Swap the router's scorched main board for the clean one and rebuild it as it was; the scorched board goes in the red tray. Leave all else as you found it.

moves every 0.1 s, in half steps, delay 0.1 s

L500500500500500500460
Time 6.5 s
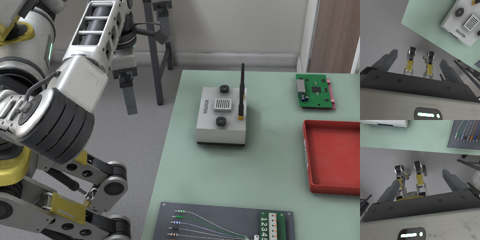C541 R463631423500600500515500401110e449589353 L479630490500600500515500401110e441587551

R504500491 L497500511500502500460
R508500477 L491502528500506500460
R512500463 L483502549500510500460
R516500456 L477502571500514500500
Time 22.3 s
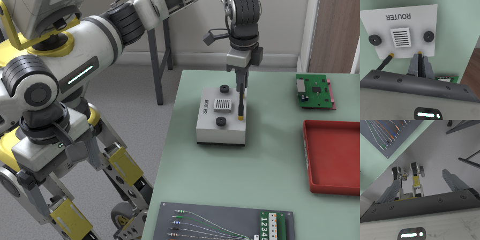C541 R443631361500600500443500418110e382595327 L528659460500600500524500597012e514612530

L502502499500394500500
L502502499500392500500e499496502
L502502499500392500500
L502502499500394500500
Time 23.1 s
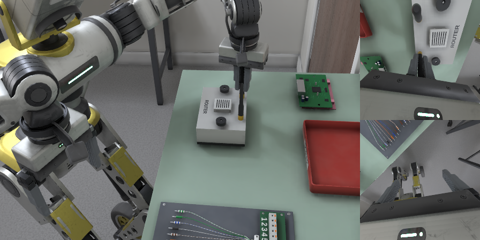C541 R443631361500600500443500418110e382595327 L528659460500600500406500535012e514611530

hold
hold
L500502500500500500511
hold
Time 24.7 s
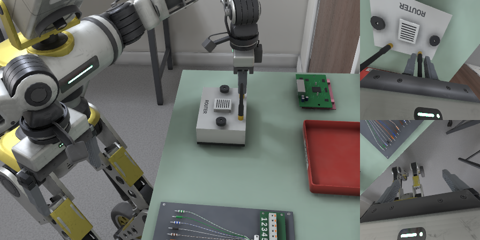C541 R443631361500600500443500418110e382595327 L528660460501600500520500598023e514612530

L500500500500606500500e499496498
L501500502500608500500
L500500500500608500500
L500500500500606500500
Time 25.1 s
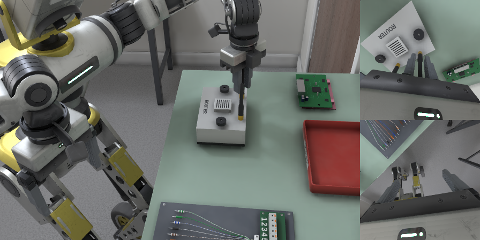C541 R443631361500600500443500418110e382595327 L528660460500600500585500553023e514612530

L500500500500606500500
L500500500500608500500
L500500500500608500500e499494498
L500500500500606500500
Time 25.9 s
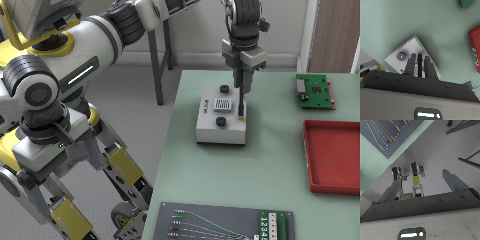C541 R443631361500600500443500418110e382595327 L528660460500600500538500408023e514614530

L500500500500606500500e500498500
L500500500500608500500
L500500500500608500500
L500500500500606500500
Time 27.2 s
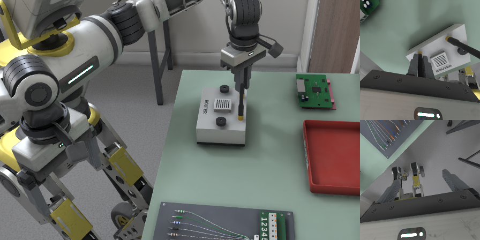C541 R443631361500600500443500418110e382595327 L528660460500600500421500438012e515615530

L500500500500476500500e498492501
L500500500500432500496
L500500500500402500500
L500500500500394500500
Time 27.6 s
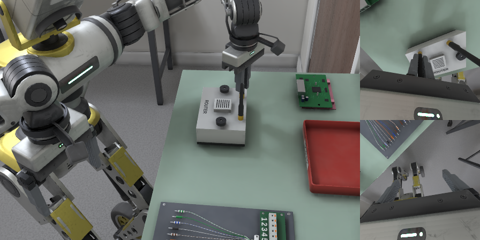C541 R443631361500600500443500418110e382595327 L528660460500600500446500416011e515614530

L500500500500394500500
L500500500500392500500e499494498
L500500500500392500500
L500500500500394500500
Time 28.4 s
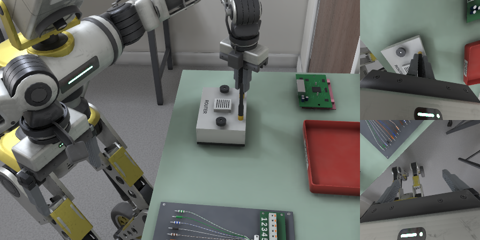C541 R443631361500600500443500418110e382595327 L528660460500600500582500443011e514613530

L500500500500394500500
L500500500500392500500
L500500500500392500500e498492501
L500500500500394500500
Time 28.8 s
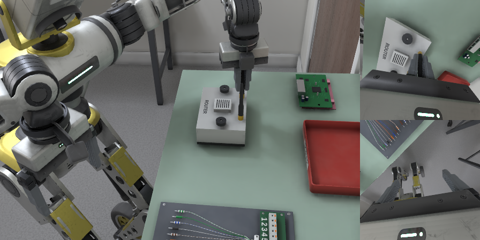C541 R443631361500600500443500418110e382595327 L528660460500600500598500521011e514613530

L500500500500394500500
L500500500500392500500
L500500500500392500500
L502500499500394500500
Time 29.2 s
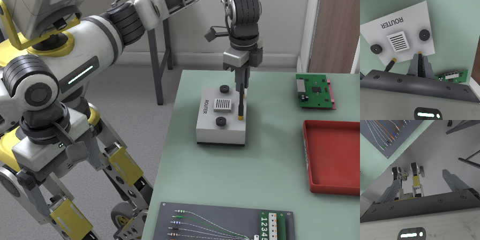C541 R443631361500600500443500418110e382595327 L528660460500600500552500585011e514612530

L502500499500394500500e499492498
L500500500500392500500
L500500500500392500500
L500500500500392500500
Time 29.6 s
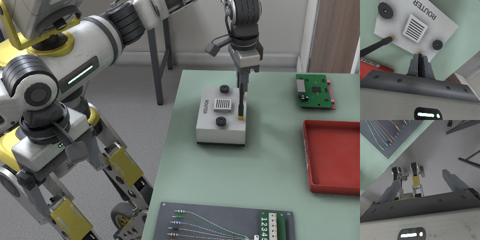C541 R443631361500600500443500418110e382595327 L528660460500600500464500593011e514611530

L500500500500394500500
L500502500500394500500e498492501
L500502500500416500500
L500502500500460500500
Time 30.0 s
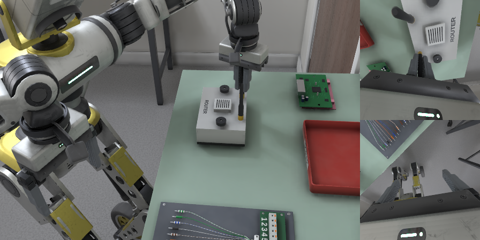C541 R443631361500600500443500418110e382595327 L528659460500600500412500547011e514611530

hold
hold
L500502500500500500512
hold
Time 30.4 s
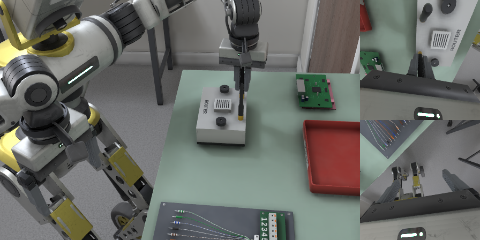C541 R443631361500600500443500418110e382595327 L528660460500600500405500531014e514610530

L500500500
hold
L500500500500508500500
L500500500500546500500
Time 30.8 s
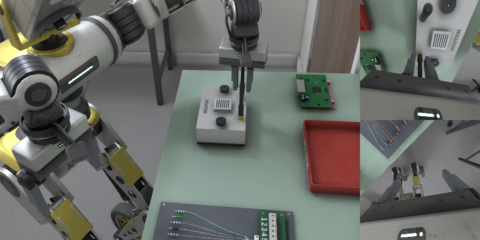C541 R443631361500600500443500418110e382595327 L528660460500600500405500531023e514611530

L500500500500586500500
L500500500500604500500
L500500500500606500500
L500500500500606500500e499498502
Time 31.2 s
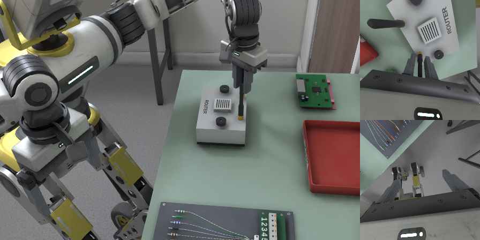C541 R443631361500600500443500418110e382595327 L528660460500600500451500587023e514612530

L500500500500608500500
L500498500500608500500
L502500499500606500500
L500500500500606500500
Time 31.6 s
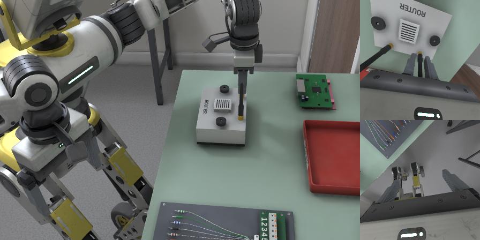C541 R443631361500600500443500418110e382595327 L528660460500600500520500598023e514612530

L500500500500608500500e499498502
L500500500500608500500
L500500500500606500500
L500500500500606500500
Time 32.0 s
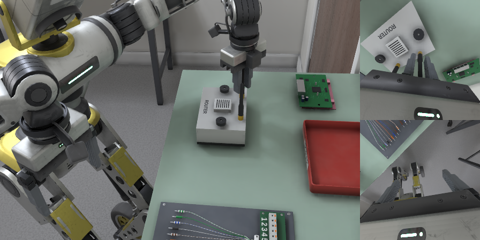C541 R443631361500600500443500418110e382596327 L528660460500600500590500544023e514612530

L500500500500608500500
L500500500500608500500e499498502
L500500500500606500500
L500498500500606500500
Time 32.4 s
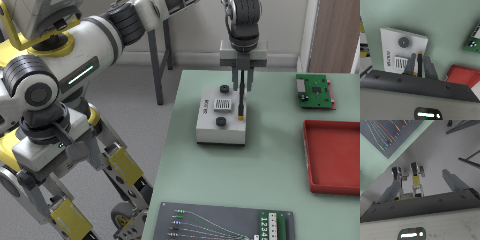C541 R443631361500600500443500418110e382596327 L528659460500600500594500465023e514613530

L500500500500608500500
L500500500500608500500
L500500500500606500500e500498500
L500500500500606500500
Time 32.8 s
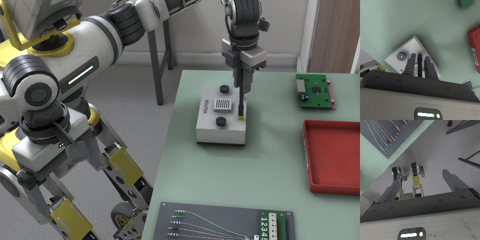C541 R443631361500600500443500418110e382595327 L528659460500600500538500408023e514613530

L500500500500608500500
L500500500500608500500
L500500500500606500500
L500500500500606500500e499494498
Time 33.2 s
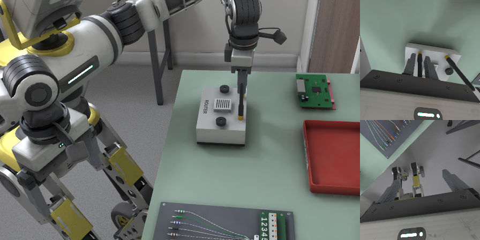C541 R443631361500600500443500418110e382595327 L528659460500600500459500409023e515614530

L500500500500600500500
L500498500500562500500
hold
hold
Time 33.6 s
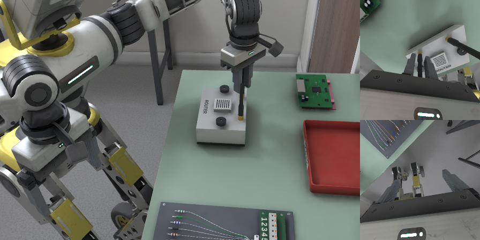C541 R443631361500600500443500418110e382595327 L528659460500600500422500438023e515614530

L500500500500500500500
hold
L500500500500500500485
hold
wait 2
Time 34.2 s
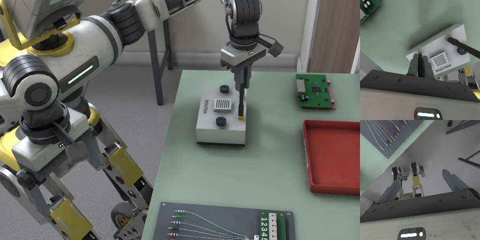C541 R443631361500600500443500418110e382595327 L528659460500600500422500438012e515614530

L500500500500492500500
L500500500500454500496
L500500500500414500500
L500500500500398500500
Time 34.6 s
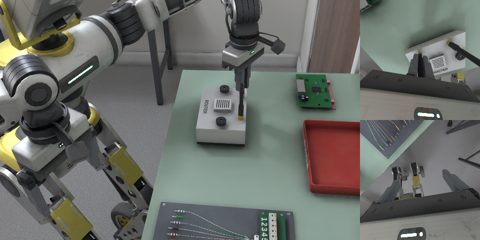C541 R443631361500600500443500418110e382595327 L528659460500600500447500415011e515614530

L500500500500394500500
L500500500500394500500e498492501
L500500500500394500500
L500500500500392500500
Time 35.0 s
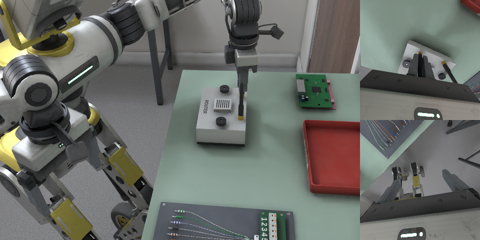C541 R443631361500600500443500418110e382595327 L528659460500600500524500403011e514613530

L500502500500392500500
L500502500500394500500
L500502500500394500500
L500502500500392500500e499496502
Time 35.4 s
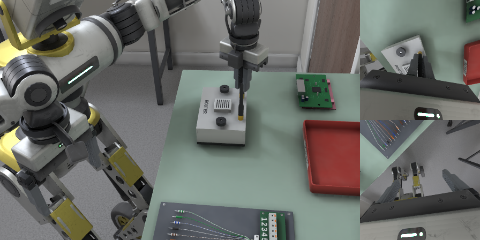C541 R443631361500600500443500418110e382595327 L528659460500600500587500451011e514613530

L500502500498392501500
L499502498498394501500
L499502498500394500500e500496500
L500502500500392500500
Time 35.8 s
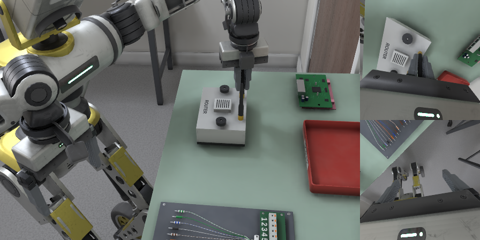C541 R443631361500600500443500418110e382595327 L528659460500600500595500530011e514612530

L500502500500392500500
L500502500500394500500
L500502500500394500500e499494498
L500502500500392500500
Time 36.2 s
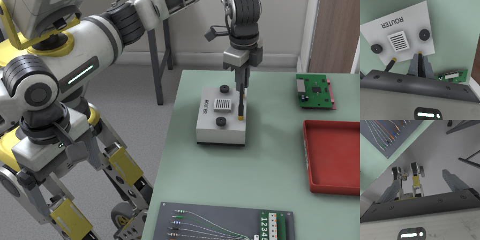C541 R443631361500600500443500418110e382595327 L528659460500600500543500590011e514612530

L500502500500392500500
L500502500500394500500
L500502500500394500500e499496502
L500502500500392500500
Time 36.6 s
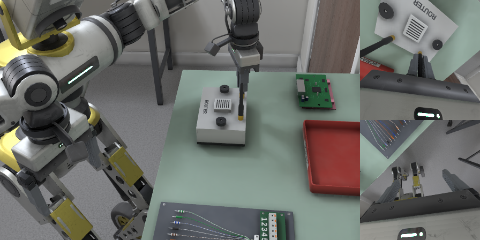C541 R443631361500600500443500418110e382595327 L528659460500600500464500593011e514611530

L500502500500392500500
L500502500500394500500
L500500500498400501500e498492499
L502498499498438501500
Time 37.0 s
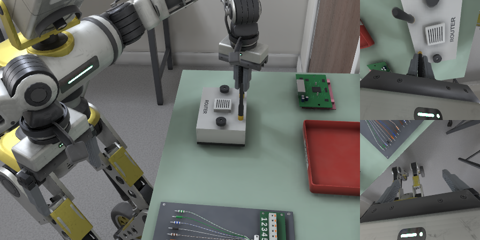C541 R443631361500600500443500418110e382595327 L528659460500600500412500548011e514611530

L502494499500478500500
hold
hold
hold
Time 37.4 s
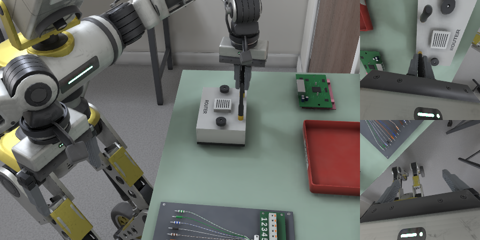C541 R443631361500600500443500418110e382595327 L528658460500600500405500530011e514610530

L500486500500522500500
L501476504500546500500
L509476518500570500500
L518486532500588500500
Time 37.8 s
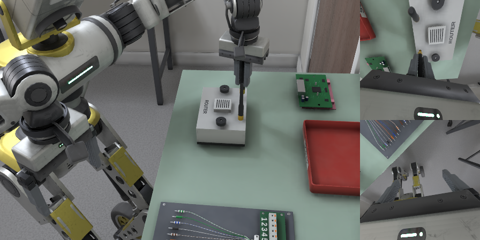C541 R443631361500600500443500418110e382595327 L528655461500600500415500552011e514610530

L524502545500598500500
L529516556500602500500
L532522561500604500500
L532522561500604500500
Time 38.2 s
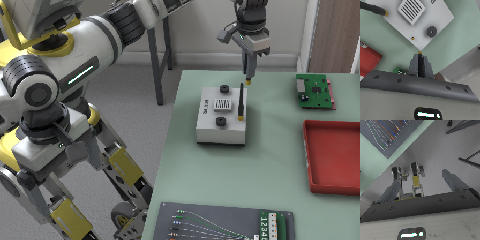C541 R443631361500600500443500418110e382595327 L534656471499600500473500596011e510614537

L532522561499604498500
L532524561501604498500
L532524559501604498500
L531524558500604500500
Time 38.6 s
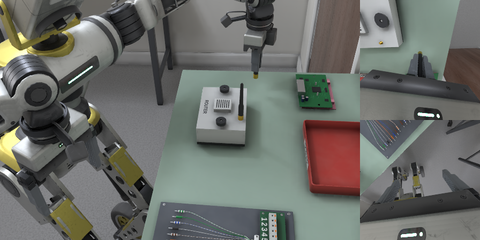C541 R443631361500600500443500418110e382595327 L541661485500600500549500587011e503620544

L527530549500602500500
L519538536500598500500
L510540520502582499500
L504536507499560498500
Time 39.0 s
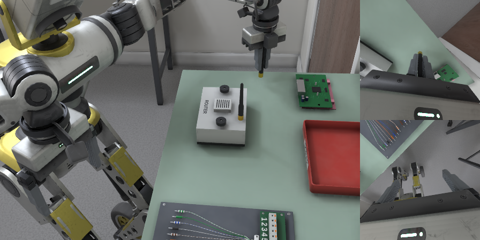C541 R443631361500600500443500418110e382595327 L547670495499600500597500525011e498622547

L500526500499534498500
L499518498500514500500
L499510498
L500506500500502500500
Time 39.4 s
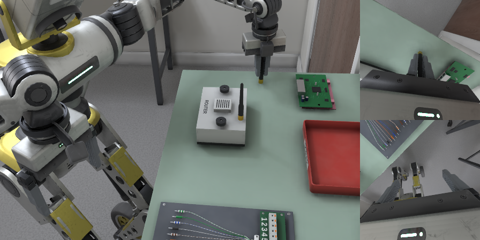C541 R443631361500600500443500418110e382595327 L547674495500600500600500509011e498623548

hold
hold
L500504500500500500519
hold
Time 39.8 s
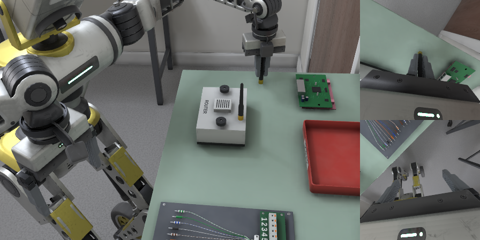C541 R443631361500600500443500418110e382595327 L547674495500600500600500508011e498623548

hold
hold
L500496500500502500500
L500480500500516500500
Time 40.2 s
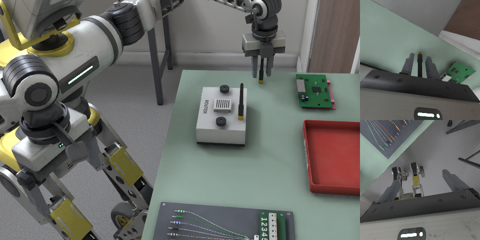C541 R443631361500600500443500418110e382595327 L547674495500600500600500507030e498623548

L500458500500534500500
L500432500500556500500
L500412500500572500500
L499402496500582500500
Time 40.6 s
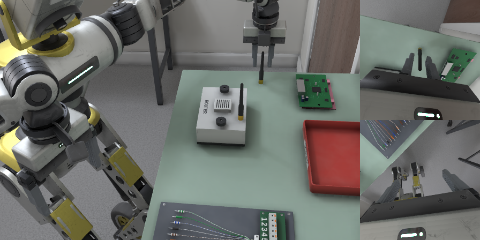C541 R443631361500600500443500418110e382595327 L547663495500600500597500475030e498622547

L497404488502588501500
L485426463502592501500
L475450434500592500500
L467470416500590500500
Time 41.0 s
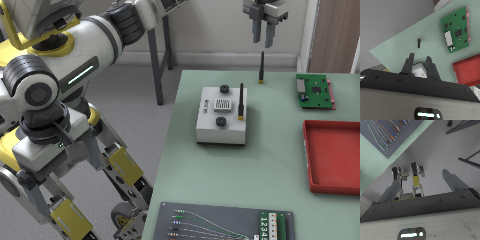C541 R443631361500600500443500418110e382595327 L544644487500600500553500415030e506617541

L464482406500588500500e537468456
L464486404500586500500
L462484405500586500500
L462486405501586502500
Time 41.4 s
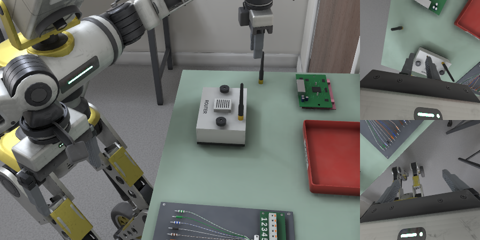C541 R443631361500600500443500418110e382595327 L536640469501600501497501400030e512612533

L464486406500584500500
L465484408498582501500
L467486414498578501500e526476430
L474494433500564500500e517478443
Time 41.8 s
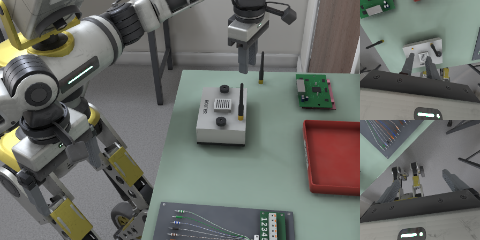C541 R443631361500600500443500418110e382595327 L528637448500600500437500422030e520607517

L483500455500546500500e512492461
L491504476498530501500e507502481
L497508490498518501500
L499508498500510500500
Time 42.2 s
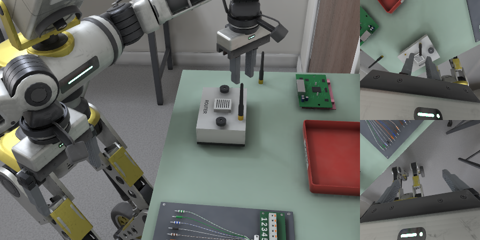C541 R443631361500600500443500418110e382595327 L525637439500600500416500446030e523604508

L500506500500506500500
L500504500
hold
hold
hold
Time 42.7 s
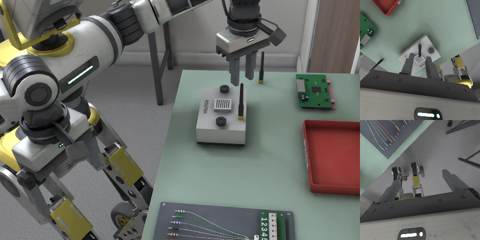C541 R443631361500600500443500418110e382595327 L525638439500600500414500449030e524605508

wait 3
L500518500
L500542500
L500564500
L500576500
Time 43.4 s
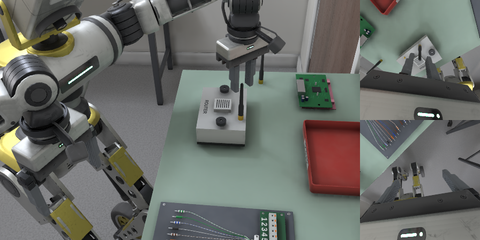C541 R443631361500600500443500418110e382595327 L525644439500600500414500449030e524607509

L500568500
L501552502
L500534500
L500522500
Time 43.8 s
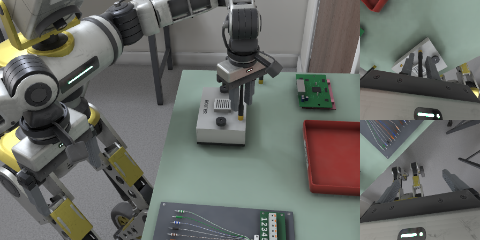C541 R443631361500600500443500418110e382595327 L525658439500600500414500449030e524614511

L500510500
hold
hold
L500500500500500500470
hold
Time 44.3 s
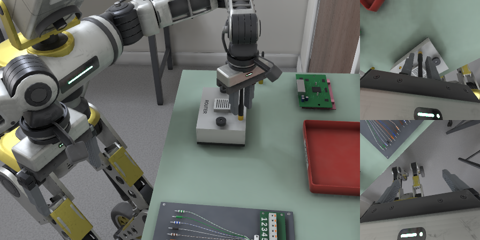C541 R443631361500600500443500418110e382595327 L525660439500600500414500449030e524614511

hold
hold
L500500500500482500500e499492502
L500500500500450500500
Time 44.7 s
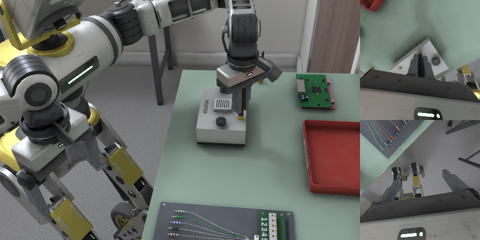C541 R443631361500600500443500418110e382595327 L525660439500600500415500448011e524614511

L500500500500446500500
L500500500500472500500
L500500500500492500500
hold
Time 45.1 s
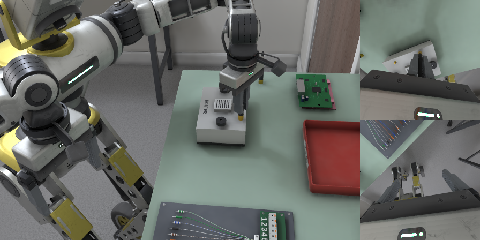C541 R443631361500600500443500418110e382595327 L525660439500600500433500426011e524613511

hold
L500500500500458500500
L500500500500416500500
L500500500501400502500e499492502
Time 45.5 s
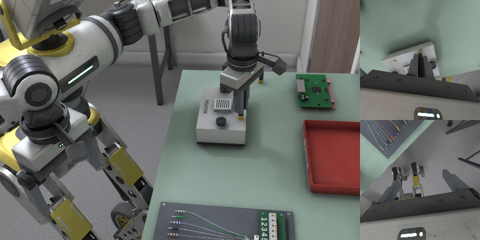C541 R443631361500600500443500418110e382595327 L525660439500600500451500413011e524613511

L500500500501400502500
L500500500500400500500
L500500500500398500500
L500500500500398500500e499492502
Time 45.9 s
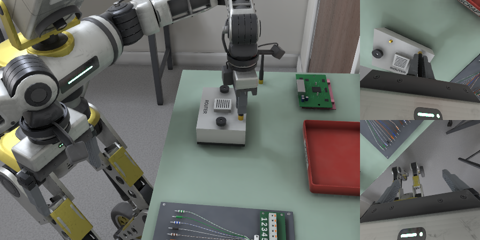C541 R443631361500600500443500418110e382595327 L525660439500600500525500403011e524612511

L500500500500400500500
L500500500500400500500
L500500500500398500500
L500500500500398500500e498492501
